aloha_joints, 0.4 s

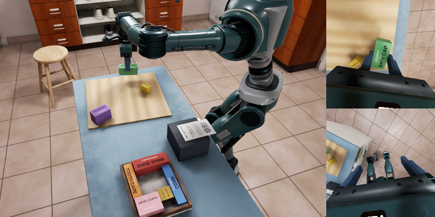R joints 122 31 -93 98 -60 100 -111, 404 -103 1165, 0 0 -100, 0 -100 0, 110. L joints 101 54 -106 97 -85 82 73, 483 284 953, 1 0 -100, 51 -86 1, 39. Torso joints 392. Base. Camera -123 1100 1560, 35 -67 -65, -88 -47 1
[1.766, 0.940, -1.855, 1.695, -1.479, 1.424, 1.267, 0.35, 2.132, 0.541, -1.615, 1.718, -1.055, 1.738, -1.930, 1.00, 0.392, 0.000, 0.000, 0.000]

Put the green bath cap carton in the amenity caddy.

[1.839, 1.251, -1.831, 1.882, -1.499, 1.537, 0.943, 0.28, 2.132, 0.541, -1.615, 1.719, -1.055, 1.738, -1.929, 1.00, 0.392, 0.000, 0.000, 0.000]
